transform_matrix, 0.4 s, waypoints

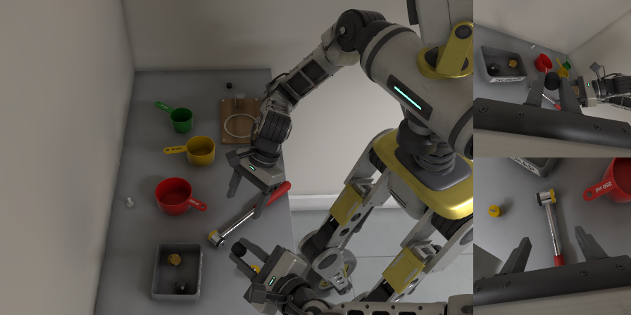R 397 -127 75, 41 11 -91, 26 -97 0, 73. L 500 44 187, 17 -96 -23, -78 -28 57, 24. Base. Camera 749 478 991, -33 -59 -73, -88 48 0
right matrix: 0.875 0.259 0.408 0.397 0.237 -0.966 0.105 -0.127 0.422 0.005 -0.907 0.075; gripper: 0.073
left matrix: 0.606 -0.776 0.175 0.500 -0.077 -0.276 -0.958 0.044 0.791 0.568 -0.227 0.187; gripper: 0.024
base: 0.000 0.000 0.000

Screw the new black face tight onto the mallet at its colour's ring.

right matrix: 0.876 0.258 0.406 0.398 0.235 -0.966 0.108 -0.127 0.421 0.001 -0.907 0.075
left matrix: 0.972 -0.064 0.224 0.500 0.200 -0.267 -0.943 0.044 0.121 0.962 -0.246 0.187; gripper: 0.000
